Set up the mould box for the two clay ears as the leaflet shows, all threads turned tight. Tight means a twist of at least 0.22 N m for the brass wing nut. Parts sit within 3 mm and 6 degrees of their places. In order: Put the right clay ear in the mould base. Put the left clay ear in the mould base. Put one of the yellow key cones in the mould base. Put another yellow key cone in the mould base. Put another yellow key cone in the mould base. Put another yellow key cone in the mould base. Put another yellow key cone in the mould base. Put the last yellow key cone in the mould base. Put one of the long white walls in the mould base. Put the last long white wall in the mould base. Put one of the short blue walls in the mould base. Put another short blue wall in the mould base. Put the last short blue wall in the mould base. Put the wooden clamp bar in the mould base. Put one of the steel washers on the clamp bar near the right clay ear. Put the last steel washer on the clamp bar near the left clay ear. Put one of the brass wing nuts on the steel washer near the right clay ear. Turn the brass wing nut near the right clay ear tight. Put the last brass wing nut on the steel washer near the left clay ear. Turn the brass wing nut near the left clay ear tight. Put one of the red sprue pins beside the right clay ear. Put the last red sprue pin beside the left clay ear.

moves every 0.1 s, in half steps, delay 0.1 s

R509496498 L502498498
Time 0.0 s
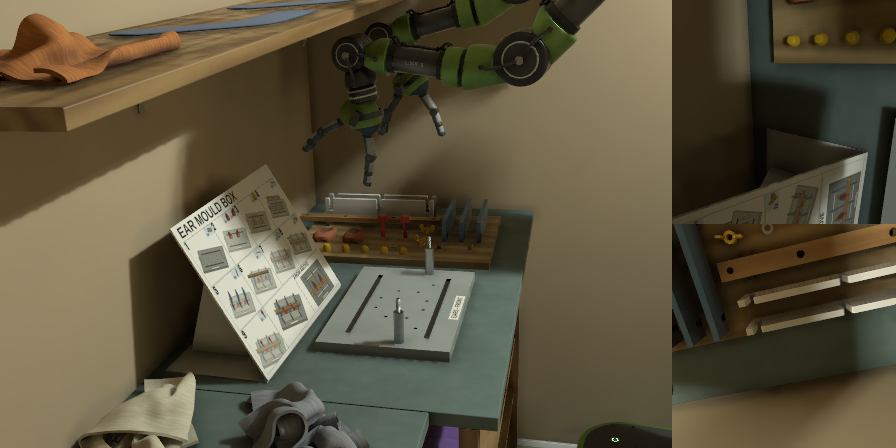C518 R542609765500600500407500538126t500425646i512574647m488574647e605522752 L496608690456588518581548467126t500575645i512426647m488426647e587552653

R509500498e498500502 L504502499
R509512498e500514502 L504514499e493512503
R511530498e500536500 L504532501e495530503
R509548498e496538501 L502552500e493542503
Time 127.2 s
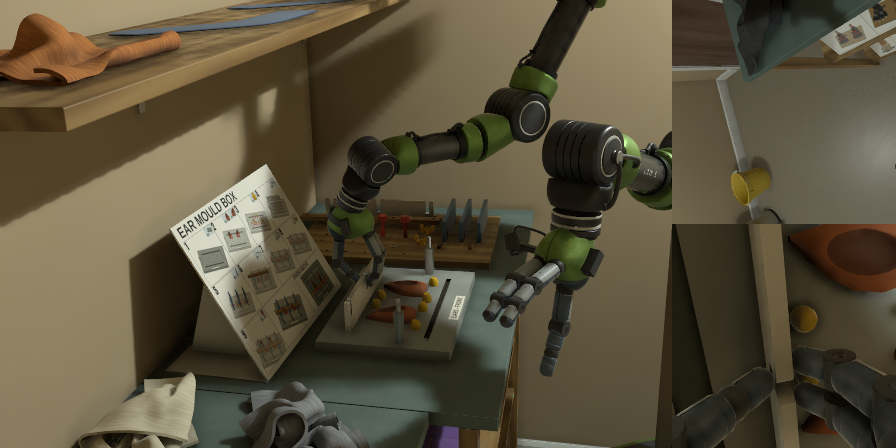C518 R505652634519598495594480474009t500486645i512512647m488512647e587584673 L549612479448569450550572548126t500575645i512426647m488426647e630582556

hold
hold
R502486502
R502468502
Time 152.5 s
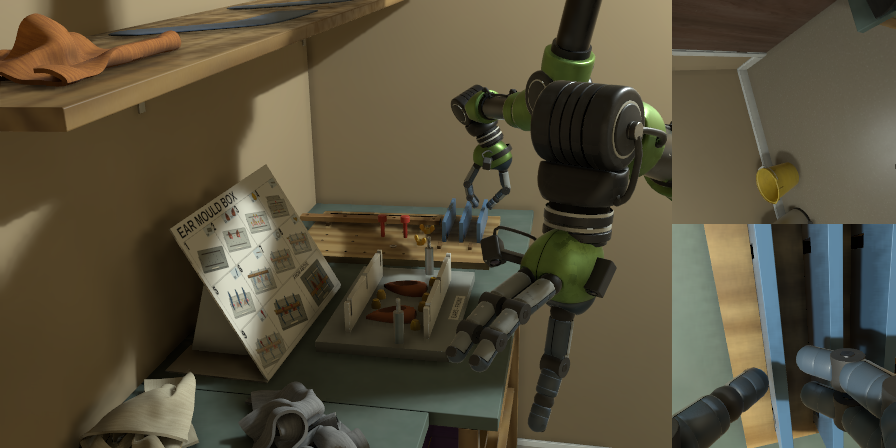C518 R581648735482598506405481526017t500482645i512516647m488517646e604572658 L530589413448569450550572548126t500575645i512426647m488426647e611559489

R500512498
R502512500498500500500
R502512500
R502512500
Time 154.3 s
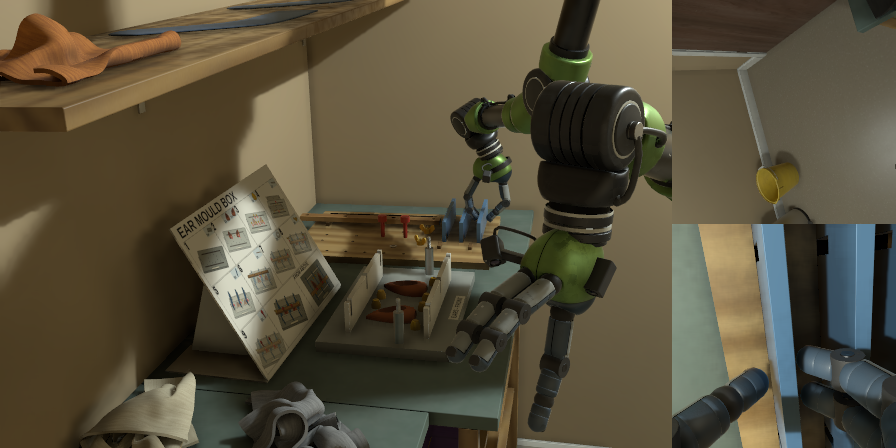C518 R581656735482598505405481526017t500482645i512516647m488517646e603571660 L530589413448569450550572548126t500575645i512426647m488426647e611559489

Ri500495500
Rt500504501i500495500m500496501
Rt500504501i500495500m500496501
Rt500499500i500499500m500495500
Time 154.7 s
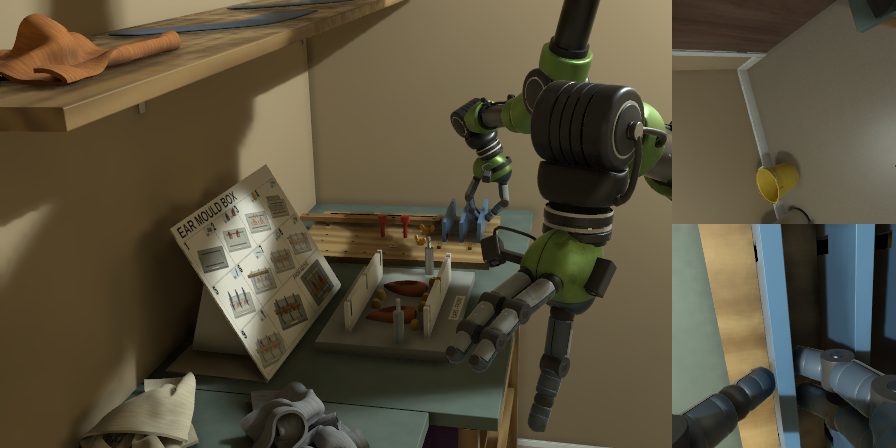C518 R581656735482598505405481526008t500487646i512511647m488512647e603571660 L530589413448569450550572548126t500575645i512426647m488426647e611559489

Rt500499499m500494499
Rt500510496i500492497m500494497
Rt500521490i500485493m500488494
Rt500529484i500479489m500482490
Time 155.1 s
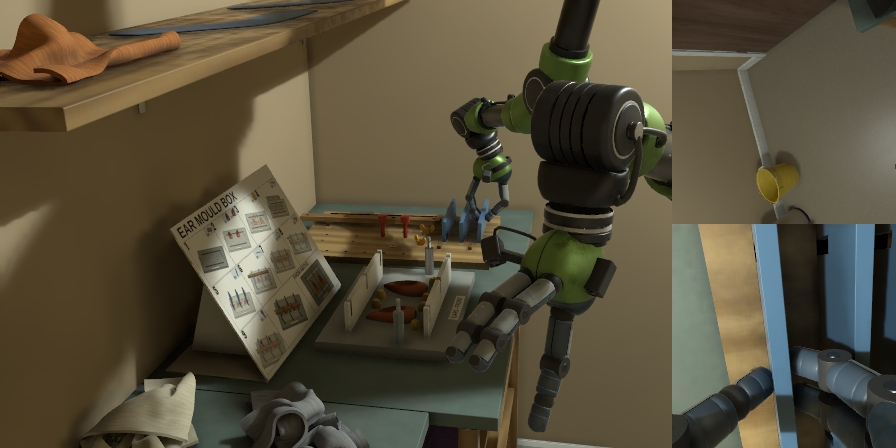C518 R581656735482598505405481526005t500487645i512509647m488509647e603571660 L530589413448569450550572548126t500575645i512426647m488426647e611559489

Ri500478489m500480490
R502494500t500526486
R502490500
R502486498
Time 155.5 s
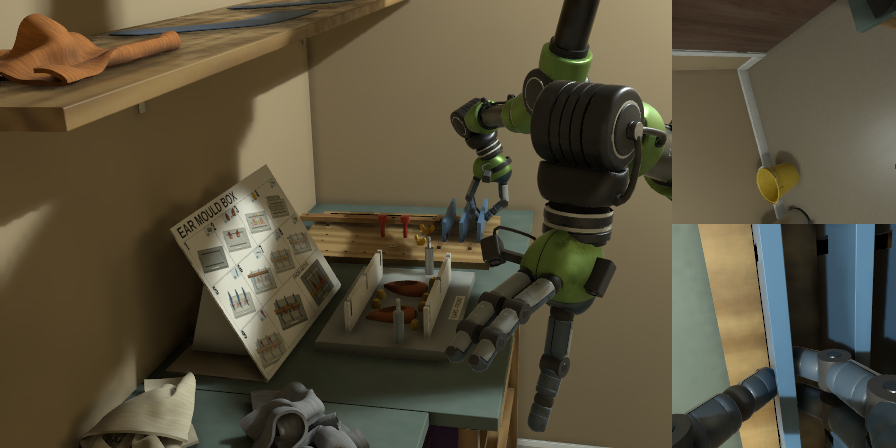C518 R581656735482598505405481526003t500489644i512509647m488509646e603571660 L530589413448569450550572548126t500575645i512426647m488426647e611559489

R502478498m500480490
R500460498502500502500
R498434498506498503500
R498404491509494504500t500524487i500477488m500479489
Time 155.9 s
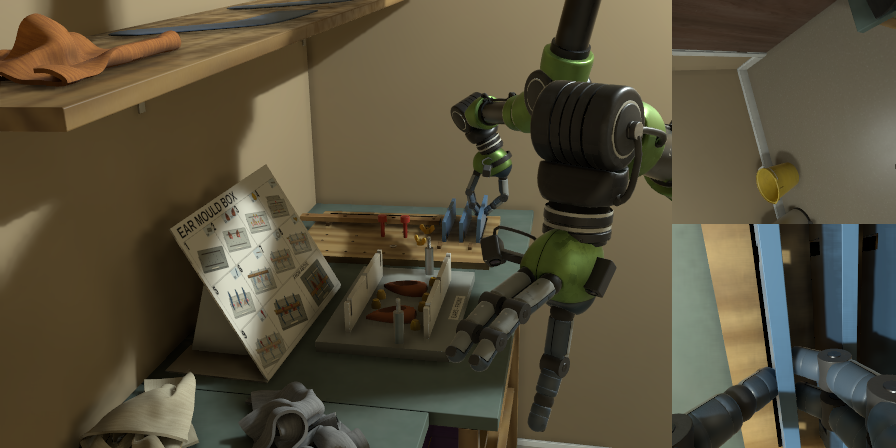C518 R581652735482598505405481526003t500490644i512510647m488510647e604572659 L530589413448569450550572548126t500575645i512426647m488426647e611559489

R492384480511488504500
R479378461509478504500
R465392438508466502500
R449424417504450499500
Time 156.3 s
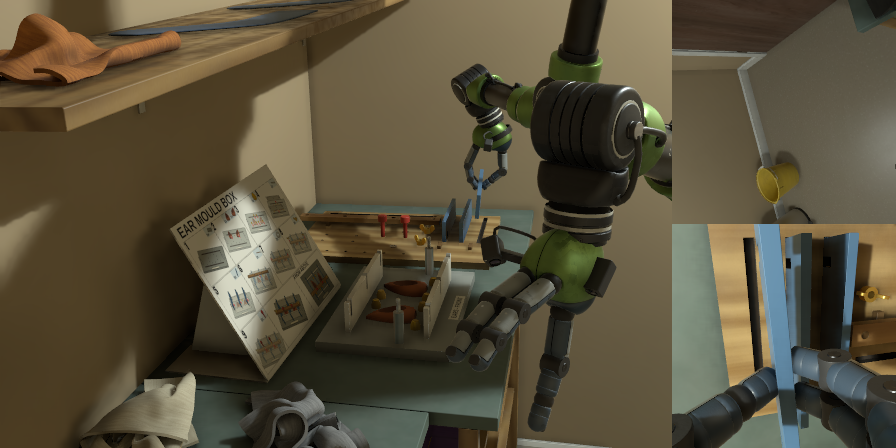C518 R578633731479597510404478517003t500490644i512510647m488510647e606574651 L530589413448569450550572548126t500575645i512426647m488426647e611559489

R436456398502440498500
R428480388496432497500
R425492384495430495500
R425496384491428494500
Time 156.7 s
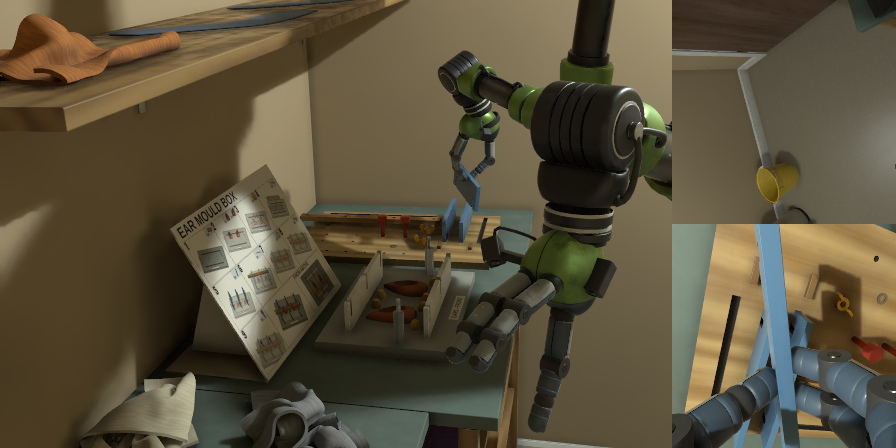C518 R567625714478598503404479484003t500490644i512510647m488510647e609576639 L530589412448569450550572548126t500575645i512426647m488426647e611559489

R425498384491428494500
R425500384493428495500
R425500384494430497500i500476487
R425500382496430499500
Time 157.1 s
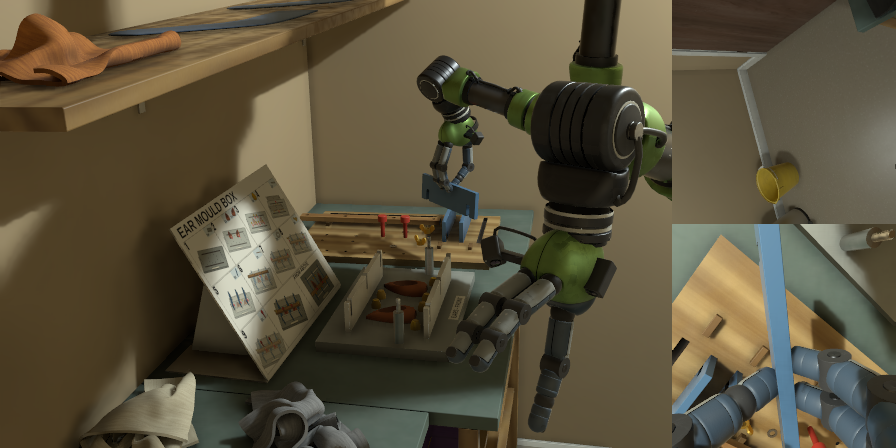C518 R554625695484598491417482447003t500490644i512510647m488510647e612576633 L530589412448569450550572548126t500575645i512426647m488426647e611560489

R423500381498430500500
R423502381498428502500
R425508384498430502500
R430526391498434502500
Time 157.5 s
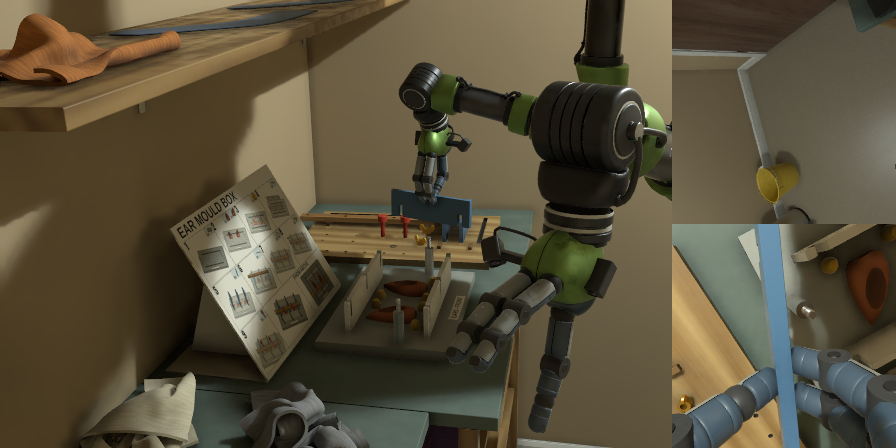C518 R542625675490598485445482419003t500490644i512510647m488510647e615576631 L530589412448569450550572548126t500575645i512426647m488426647e611560489

R441544407498444502500
R459556439498462502500
R478552467498480502500
R492536488
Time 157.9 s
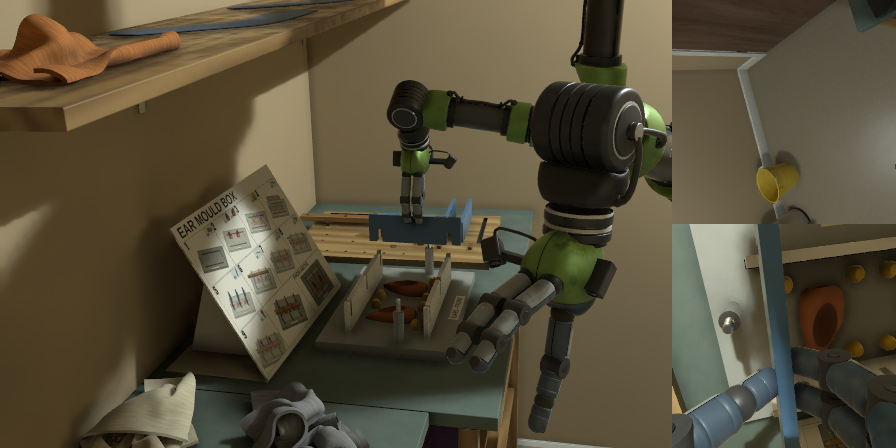C518 R532632660495598482471482406003t500490644i512510647m488510647e614576631 L530589412448569450550572548126t500575645i512426647m488426647e611560489

R498518498500498502500t500523488
hold
hold
hold
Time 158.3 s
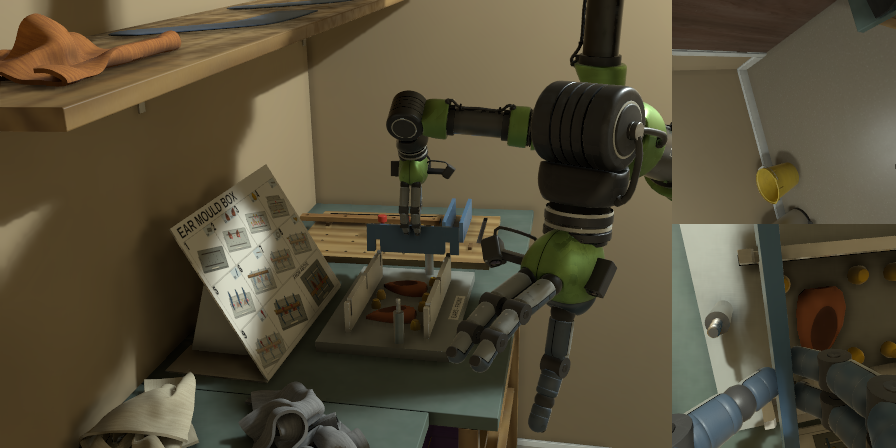C518 R532636659495598482473481406003t500490644i512509647m488510647e614576631 L530589412448569450550572548126t500575645i512426647m488426647e611560489

R502500500502500500500
R500504498508500500500
R500508498513500496500
R500512498
R500512498507500497500
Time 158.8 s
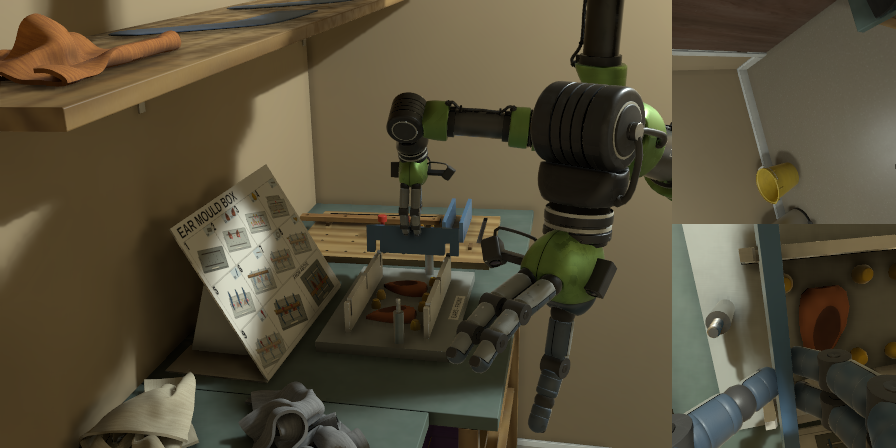C518 R532637659495599485473485405003t500490644i512509647m488510647e614576631 L530589412448569450550572548126t500575645i512426647m488426647e611560489

R500514500i500475486
R500512500
R502514502
R502514500
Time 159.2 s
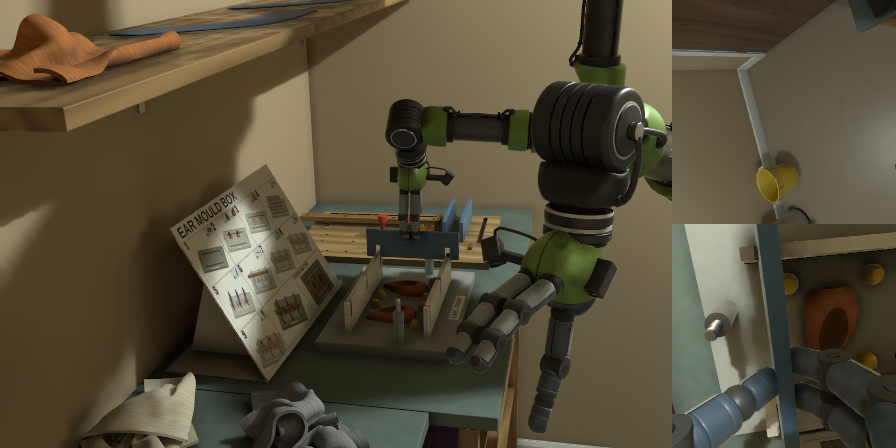C518 R531639659497599488473488405003t500490644i512509647m488510647e613576631 L530589412448569450550572548126t500575645i512426647m488426647e611560489

R502514500
R502512500
R502512502
R502514502
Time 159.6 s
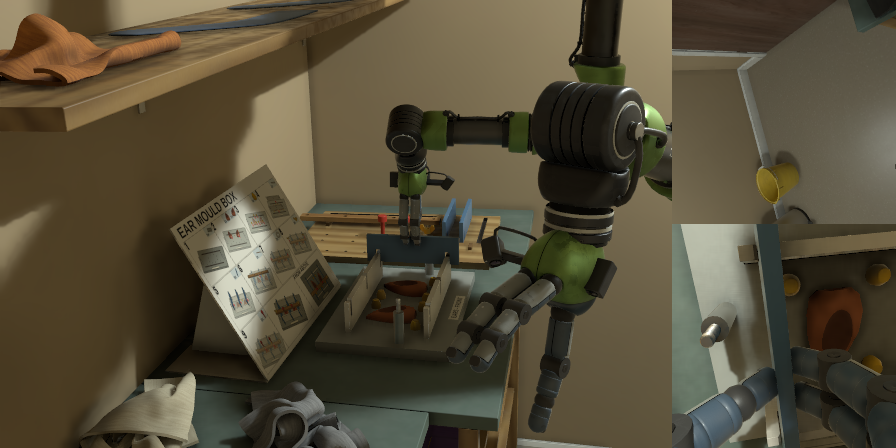C518 R531641659497599488473488405003t500490644i512509647m488510647e613576631 L530589412448569450550572548126t500575645i512426647m488426647e611560489

R502514502
R502514500
R502512500t500522489m500478488
R502514500
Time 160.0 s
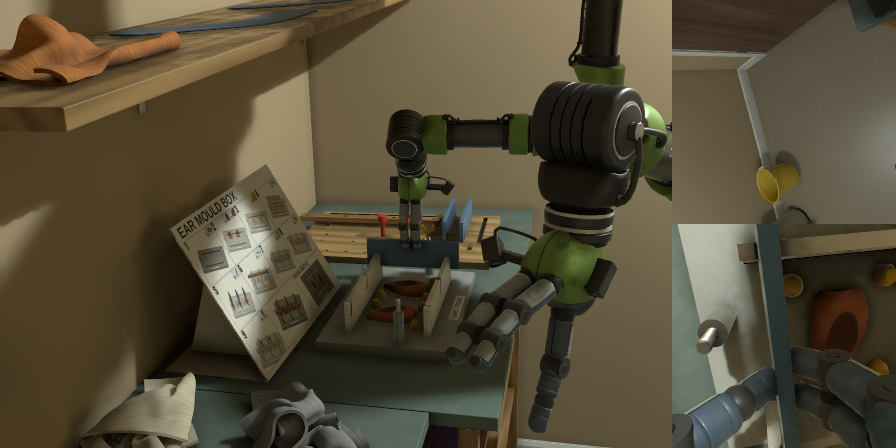C518 R531644659497599488473488405003t500490644i512509647m488510647e613576631 L530589412448569450550572548126t500575645i512426647m488426647e611560489

R502514500
R502514500
R502512500
R502512502
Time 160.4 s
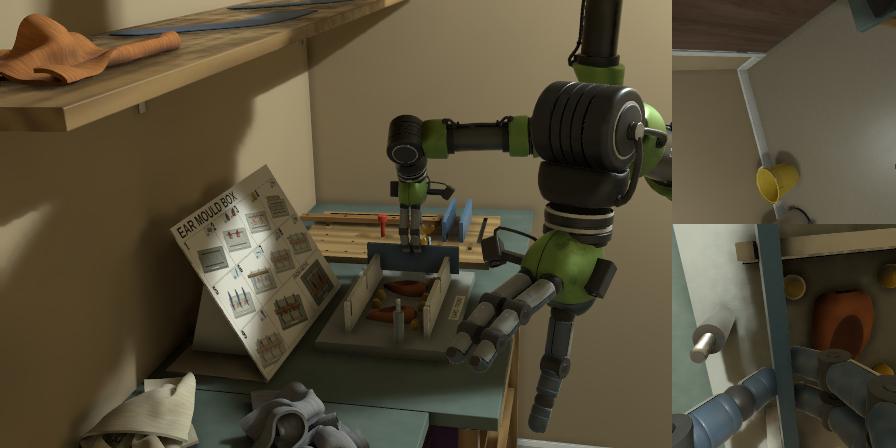C518 R532646659497599488473488405003t500490644i512509647m488509647e613576631 L530589412448569450550572548126t500575645i512426647m488426647e611560489

R502512502
R502514502
R502514500
R502514500
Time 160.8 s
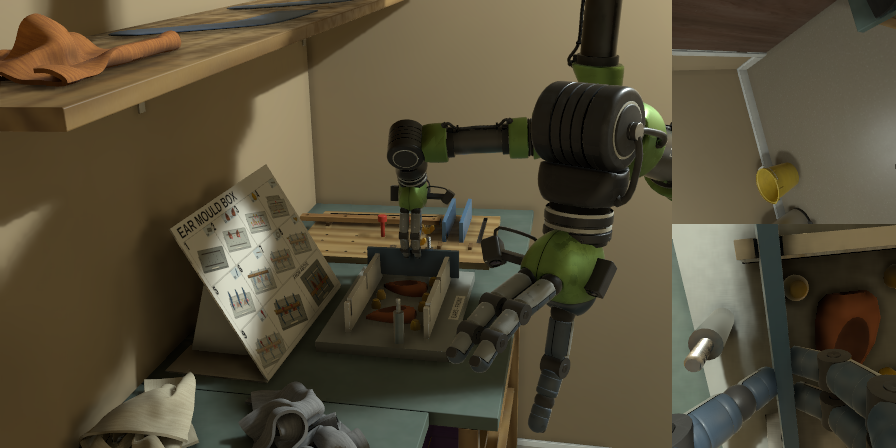C518 R531649659497599488473488405003t500490645i512509647m488509647e612576632 L530589412448569450550572548126t500575645i512426647m488426647e611560489

R502512500
R502512500
R502514500
R502514500
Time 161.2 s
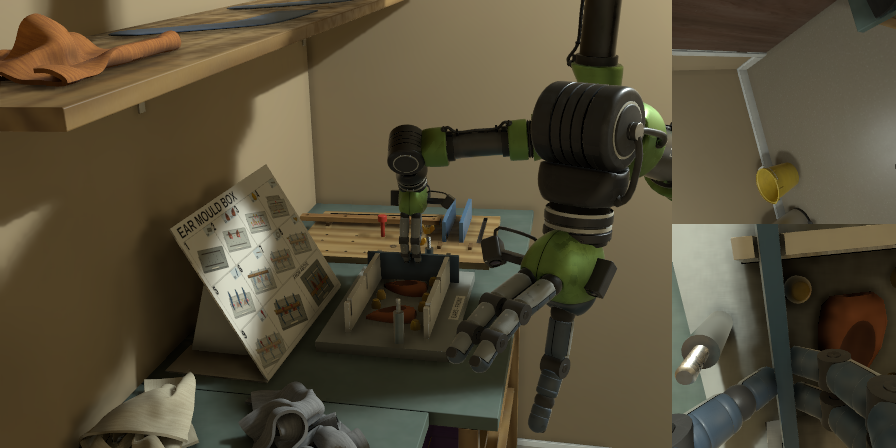C518 R532651659497599488473488405003t500490645i512509647m488509646e612576632 L530589412448569450550572548126t500575645i512426647m488426647e611560489

hold
R502500502
hold
hold
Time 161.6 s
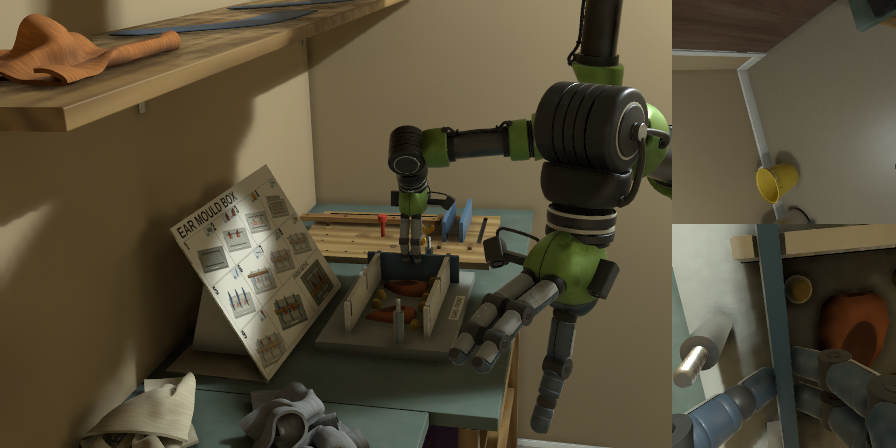C518 R532651659496599489473488405003t500490644i512509647m488509646e611576632 L530589412448569450550572548126t500575645i512426647m488426647e611559489

R502500500i500475485
hold
hold
hold
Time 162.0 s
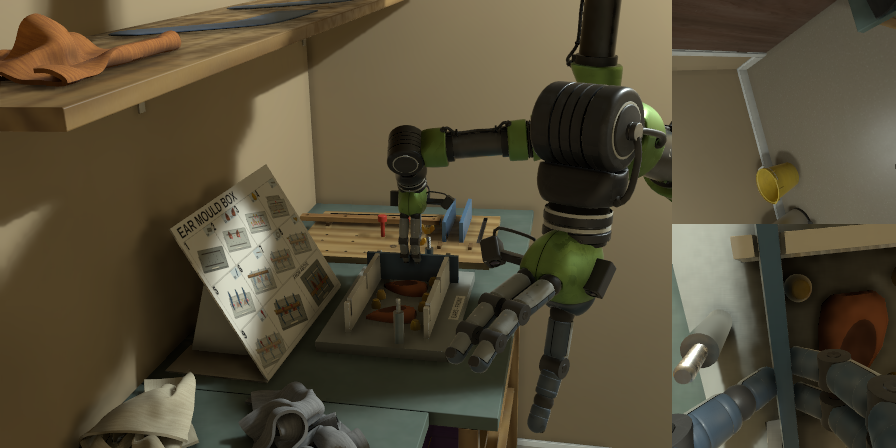C518 R531651659496599488473488405003t500490645i512509646m488509646e612576632 L530589412448569450550572548126t500575645i512426647m488426647e611560489

R504504501
R504506501500502500500
R504512501
R504514501
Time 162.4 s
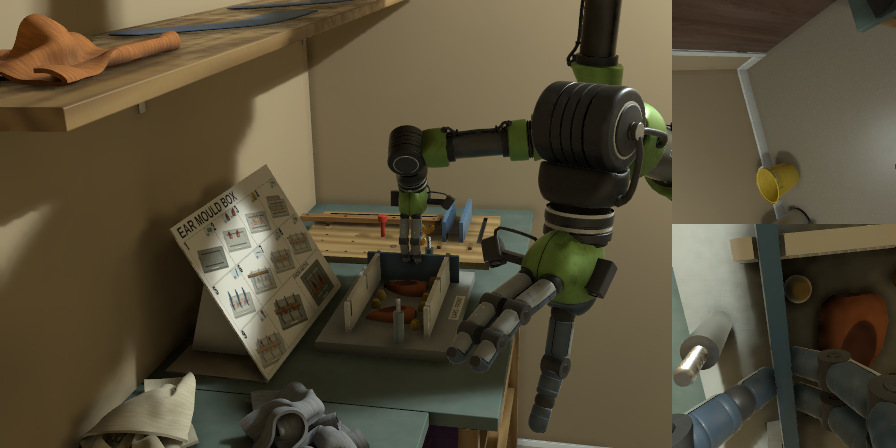C518 R531651659496599488472488405003t500490645i512509646m488509646e612576632 L530589412448569450550572548126t500575645i512426647m488426647e611560489

R504514501
R502500502
hold
hold
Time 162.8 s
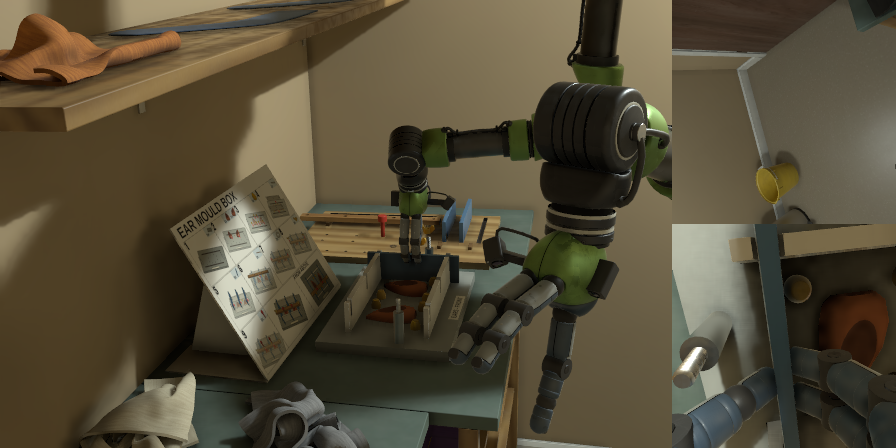C518 R531651659496599489472488405003t500490644i512509646m488509646e611576632 L530589412448569450550572548126t500575645i512426647m488426647e611559489

R502500500
Rt500521490
hold
R504502501
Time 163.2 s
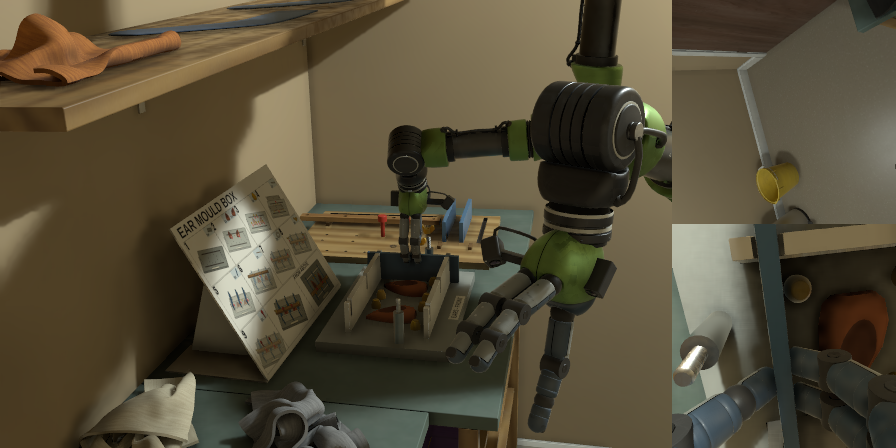C518 R531651659496599489472488405003t500490645i512509646m488509646e612576632 L530589412448569450550572548126t500575645i512426647m488426647e611560489

R504504501
R504506501
R504512501
R504514501
R504516501
R502500502500500500500
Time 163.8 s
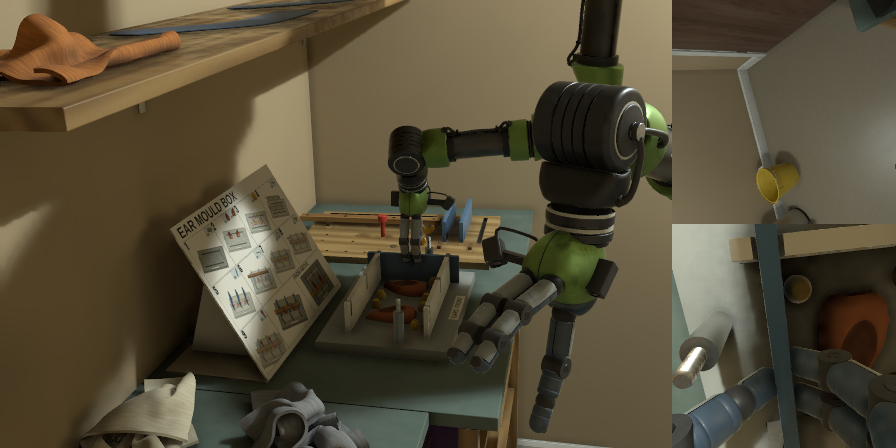C518 R531651659496599489472488405003t500490645i512509646m488509646e612576632 L530589412448569450550572548126t500575645i512426647m488426647e611559489

hold
hold
R502500500
hold
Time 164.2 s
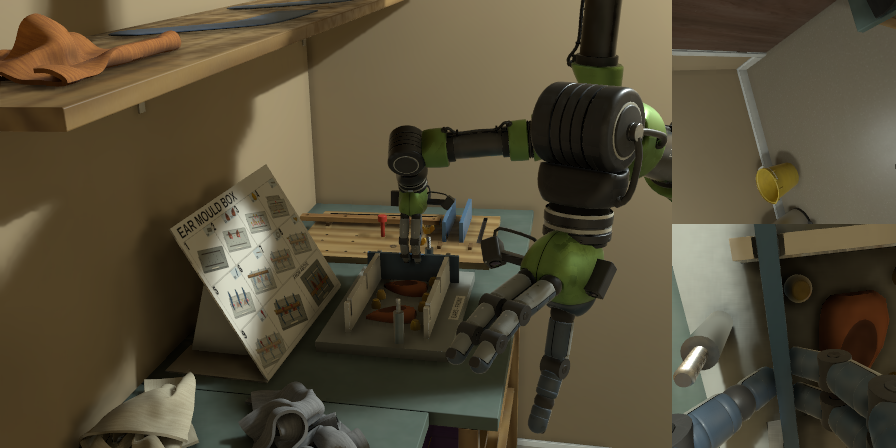C518 R531651659496599489472488405003t500489645i512509646m488509646e612576632 L530589412448569450550572548126t500575645i512426647m488426647e611560489

hold
R504502501498498500500t500518492i500479489m500482491
Rt500507497i500492496m500493497
Rt500499500i500501500m500501500
Rt500498500i500502500m500502500
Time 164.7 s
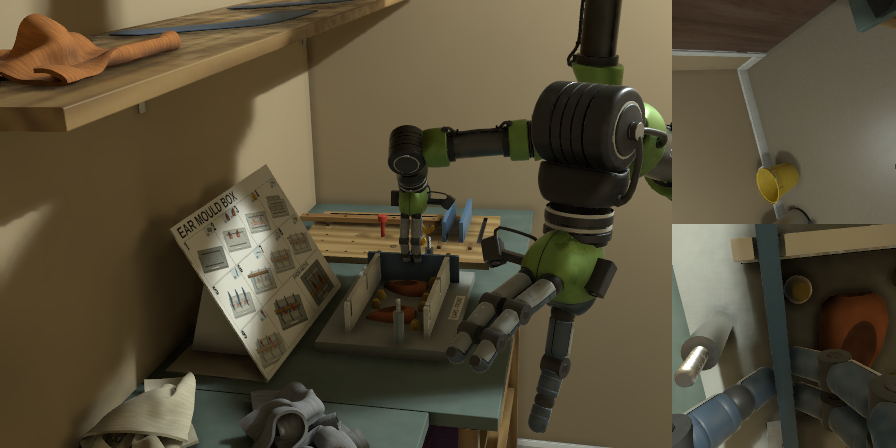C518 R532651659496599488473488405004t500489645i512510646m488510646e612576632 L530589412448569450550572548126t500575645i512426647m488426647e611560489

Rt500497500i500503500m500503500
Rt500496500i500503500m500504500
Ri500503500
Ri500503500m500503500
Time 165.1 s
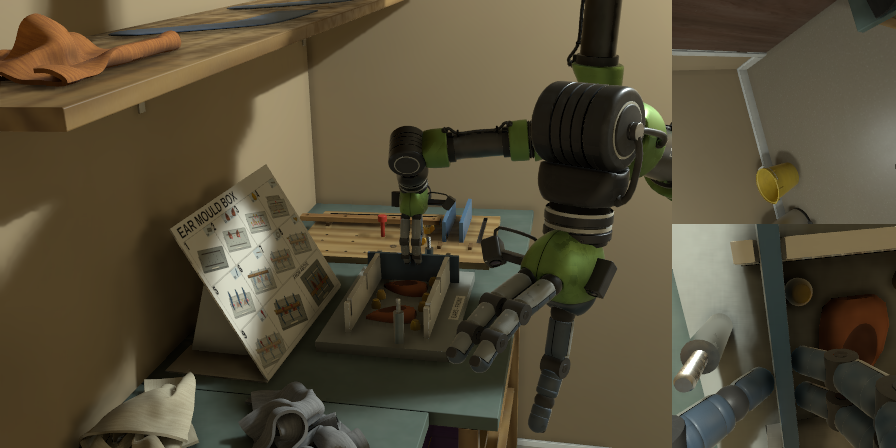C518 R532652659496599488473488405012t500485645i512513647m488514647e612576632 L530589412448569450550572548126t500575645i512426647m488426647e611560489

R500496500i500503500m500502500
R500482500t500499500
R502462502500502500500
R509436516500508500500
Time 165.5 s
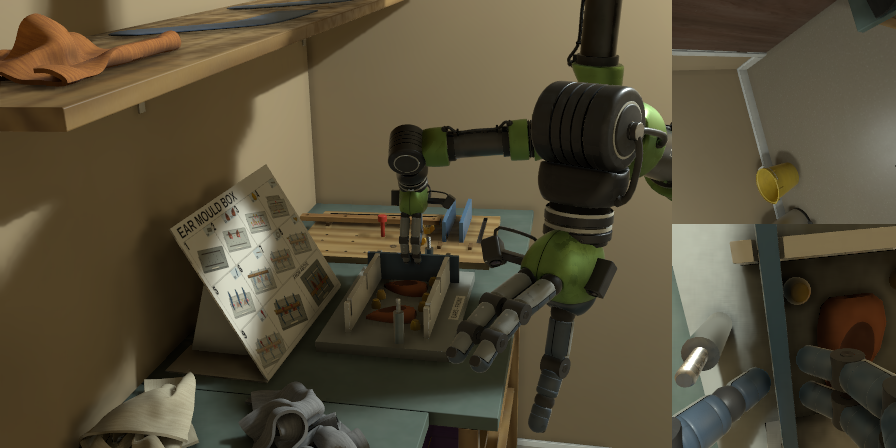C518 R532650659496599488472488405016t500483645i512516647m488516647e612576631 L530589412448569450550572548126t500575645i512426647m488426647e611560489

R518418534500518500500
R533426561498534500500
R546446588498550502500
R557472607496560501500
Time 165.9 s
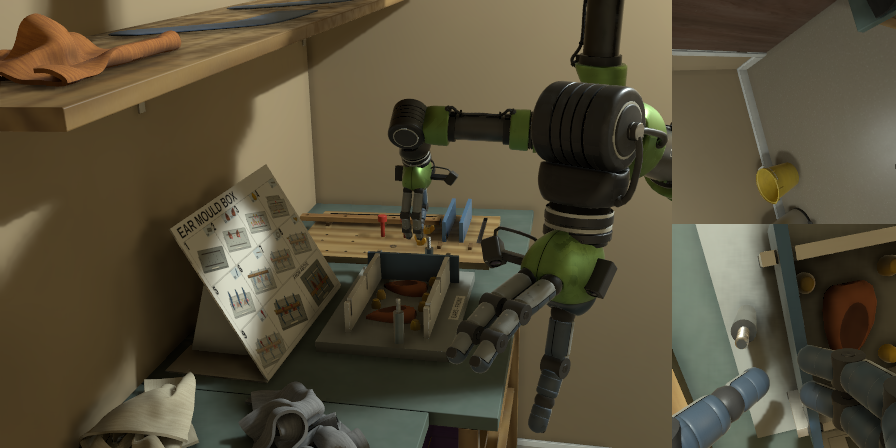C518 R535638665495599488461487409017t500483645i512516647m488516647e614576631 L530589412448569450550572548126t500575645i512426647m488426647e611560489

R559488615498564502500
R561496618498566500500
R562500620498566500500
R562500620498568500500
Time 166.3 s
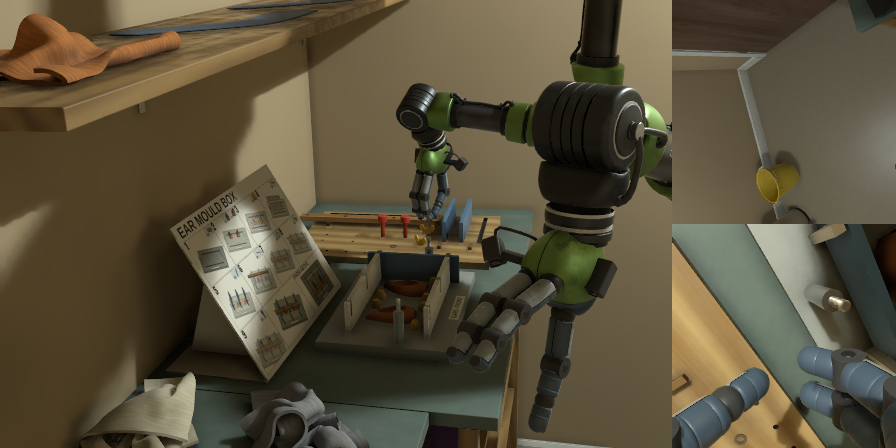C518 R543636681490599489435485426017t500483645i512516647m488516647e613576632 L530589412448569450550572548126t500575645i512426647m488426647e611560489

R562500620500568502500
R562500620500568502500
R562500620500568502500
R560500620500566502500
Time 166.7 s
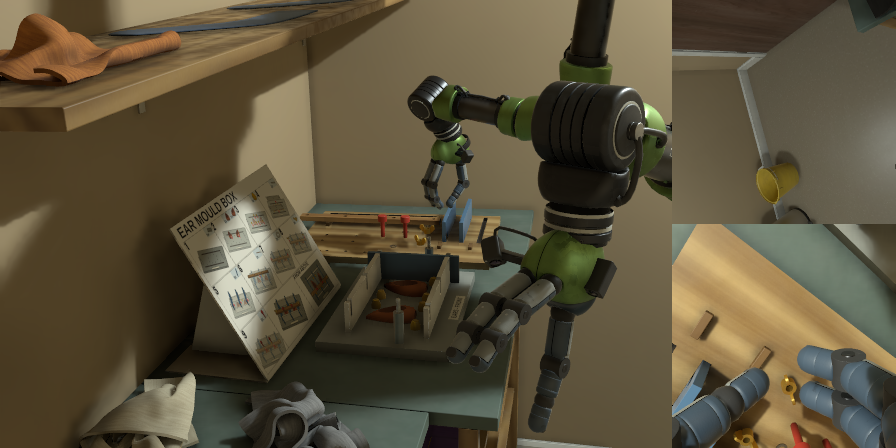C518 R554636703484598493410483461017t500483645i512516647m488516647e608576637 L530589412448569450550572548126t500575645i512426647m488426647e611560489

R561500618500566502500
R563504618500566502500
R561510616502566502500
R555530604502560500500
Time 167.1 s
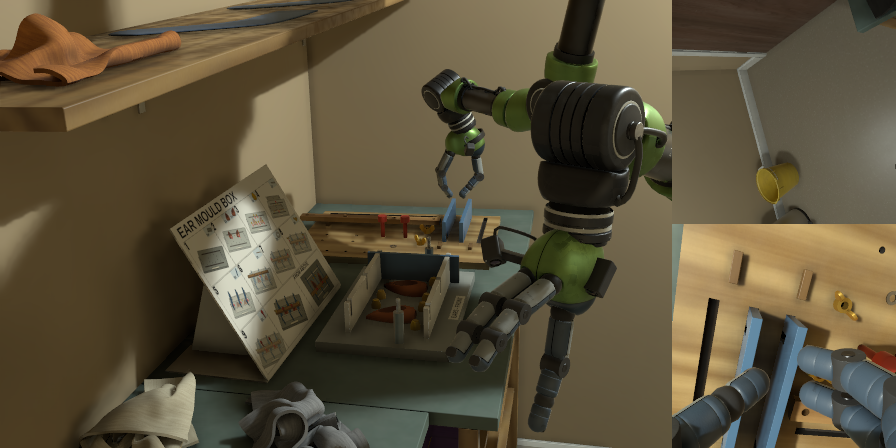C518 R564636723481598499402481497017t500483645i512516647m488516647e603574648 L530589412448569450550572548126t500575645i512426647m488426647e611560489

R546552586502550500500
R532562557500532500500
R519558530500518500500
R508538510
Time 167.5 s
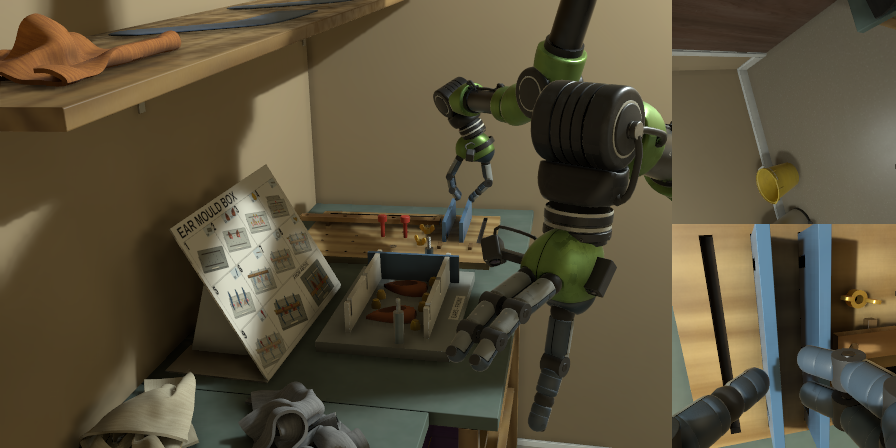C518 R570643736481598504404480522017t500483645i512516647m488516647e600571661 L530589413448569450550572548126t500575645i512426647m488426647e611559489

hold
R502506498
hold
hold
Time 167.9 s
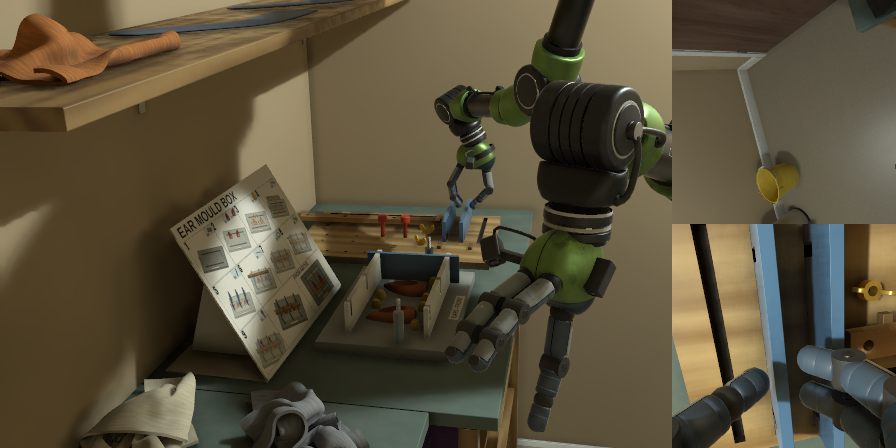C518 R571648737481598504405481525017t500483645i512516647m488516647e600570663 L530589413448569450550572548126t500575645i512426647m488426647e611559489

hold
R502502500
R500506500502500500500
R500510500
R500512500
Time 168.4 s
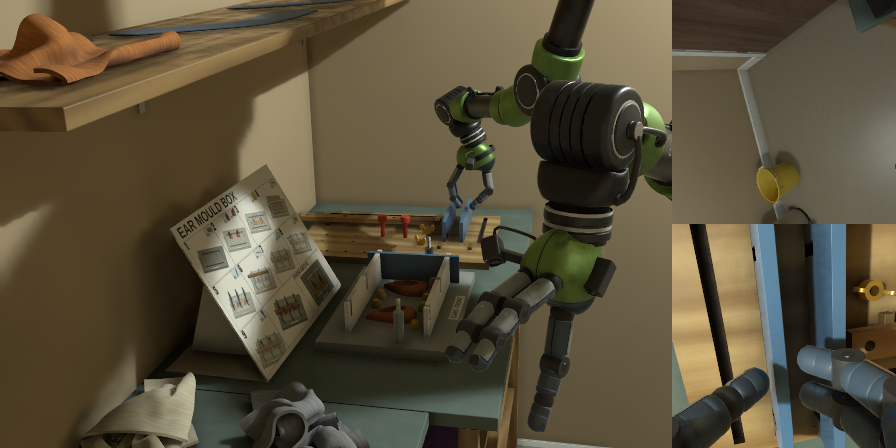C518 R571649738481598505405480525017t500483645i512516647m488516647e600570663 L530589413448569450550572548126t500575645i512426647m488426647e611559489

R502512500
R502512500
R502512500
R502514500
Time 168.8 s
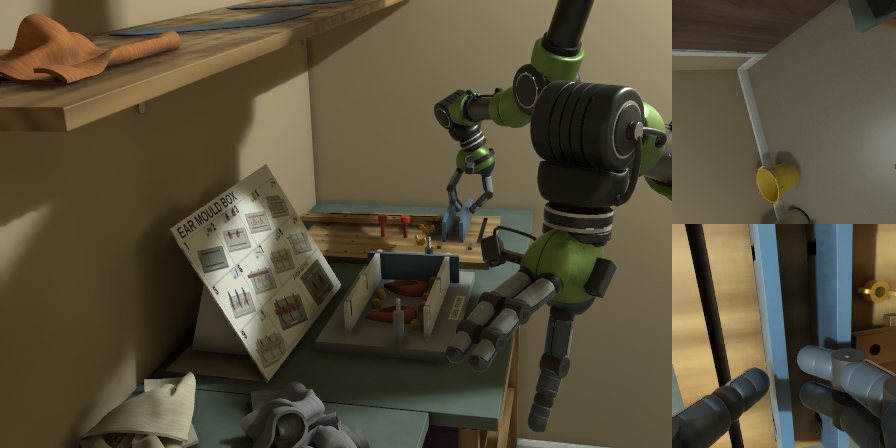C518 R571651738481598505405480525017t500483645i512516647m488516647e599569664 L530589413448569450550572548126t500575645i512426647m488426647e611559489

R502512500
R502512500
R502512500
R502514500
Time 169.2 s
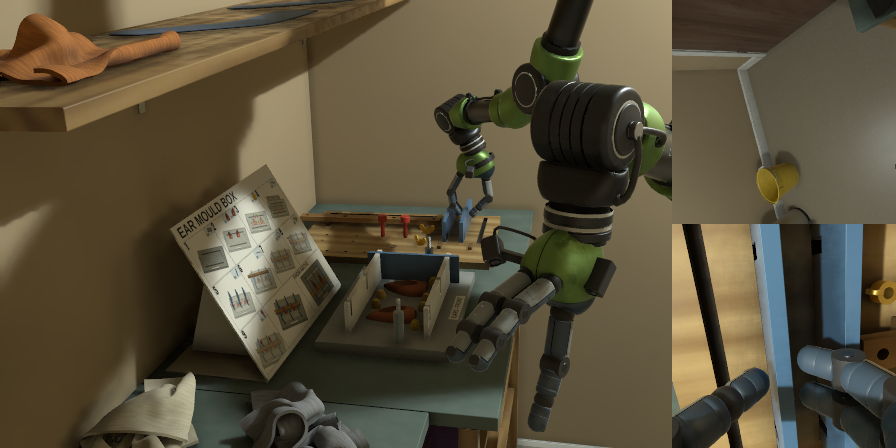C518 R571654738481598505405480525017t500483645i512516647m488516647e599569664 L530589413448569450550572548126t500575645i512426647m488426647e611559489

R502512500
hold
hold
hold
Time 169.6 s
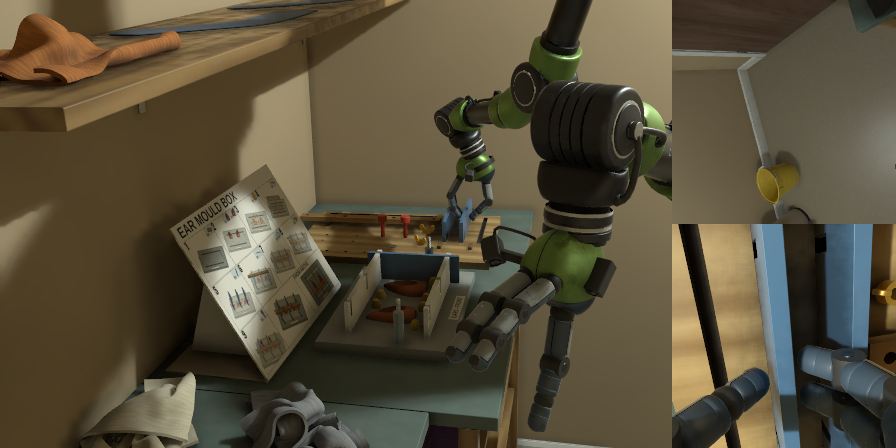C518 R571656738481598505405480525017t500483645i512516647m488516647e599569665 L530589413448569450550572548126t500575645i512426647m488426647e611559489

Rt500501500i500497500m500497500
Rt500504500i500495500m500495500
Ri500495500m500495500
Rt500504500i500495500m500495500
Rt500504500i500495500m500495500
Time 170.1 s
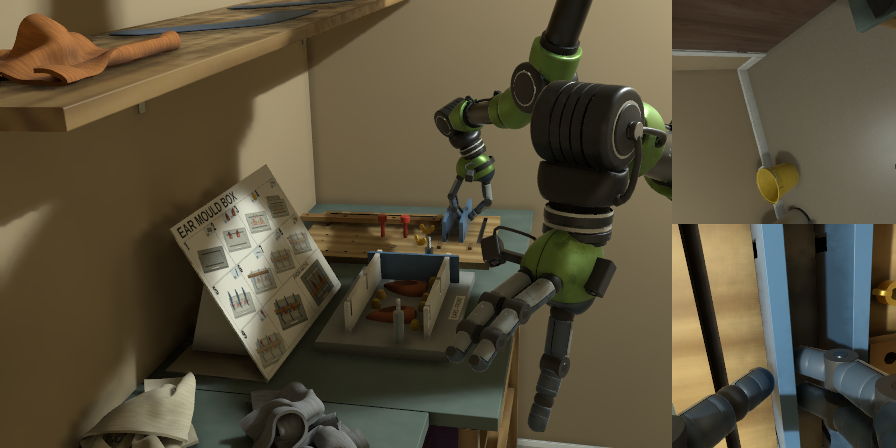C518 R571656738481598505405480525009t500486645i512512647m488512647e599569665 L530589413448569450550572548126t500575645i512426647m488426647e611559489

Rt500499500i500495500m500495500
Rt500503499i500497499m500497499
Rt500513494i500490495m500490495
Rt500523487i500484491m500484491
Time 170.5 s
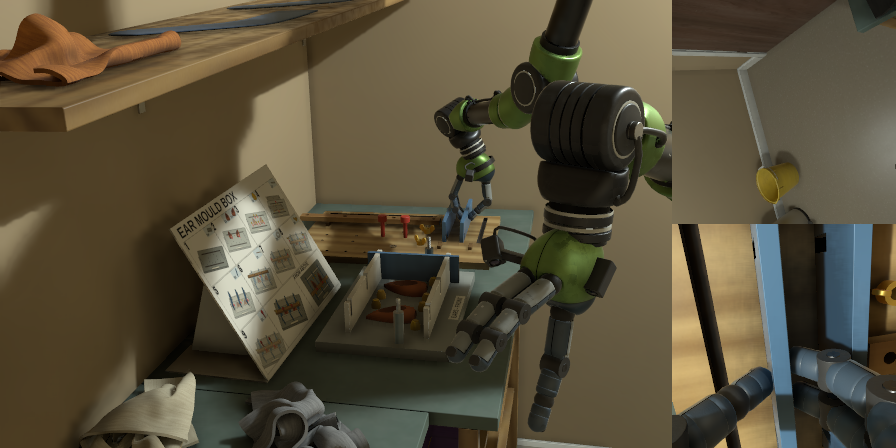C518 R571656738481598505405480525006t500486645i512509647m488509647e599569665 L530589413448569450550572548126t500575645i512426647m488426647e611559489

Rt500526485i500481490m500481490
Rt500525486
R502496498
R502492498t500523487
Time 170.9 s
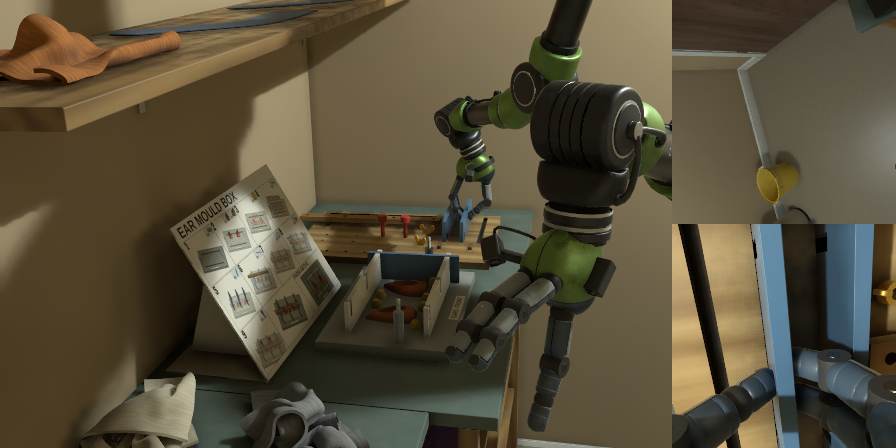C518 R571656738481598505405480525003t500489644i512509646m488509646e599569665 L530589413448569450550572548126t500575645i512426647m488426647e611559489

R502488498
R502484500
R500470500502500500500
R500452498504500501500
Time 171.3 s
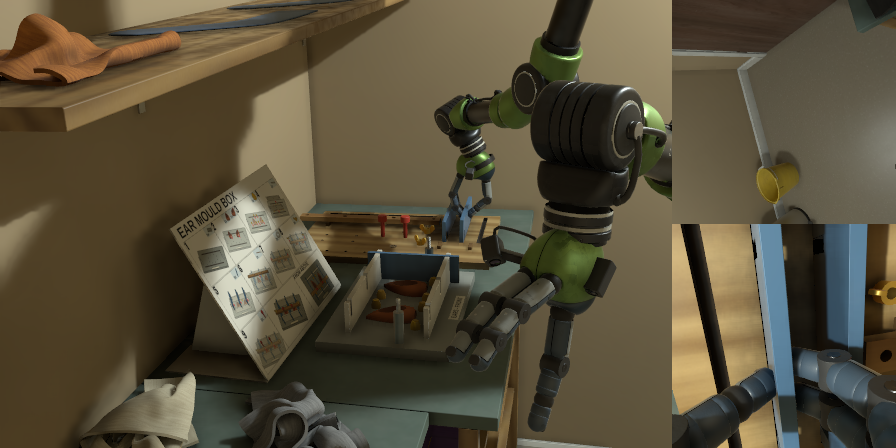C518 R571654738481598505405480525003t500489644i512509646m488509646e599569665 L530589413448569450550572548126t500575645i512426647m488426647e611559489

R496422489507496503500
R493396474511492504500
R483386452513482505500
R473392428511472504500
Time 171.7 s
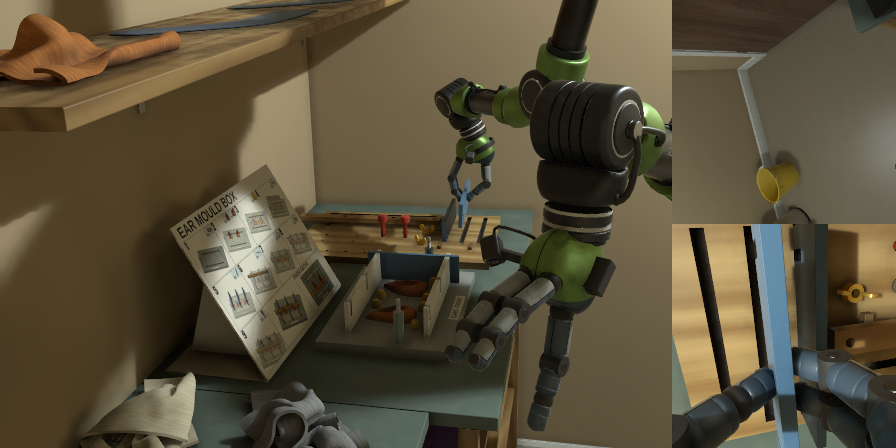C518 R570641736479597509405478521003t500489644i512509646m488509646e601571659 L530589413448569450550572548126t500575645i512426647m488426647e611559489

R463414405507462503500
R456438392506454503500
R453462387502452500500
R449478384500450500500
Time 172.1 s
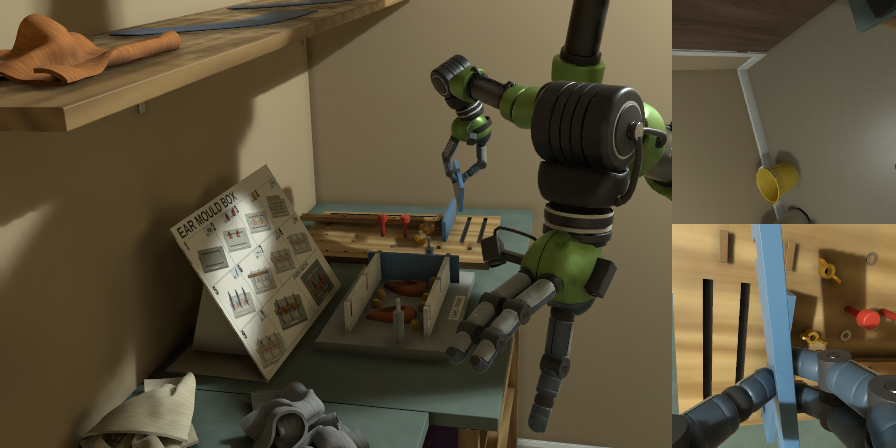C518 R563627720476597510403476500003t500489644i512509646m488509646e606575645 L530589412448569450550572548126t500575645i512426647m488426647e611559489

R451488385498450498500
R451494385498450500500
R451498385498452500500
R449500384498452500500
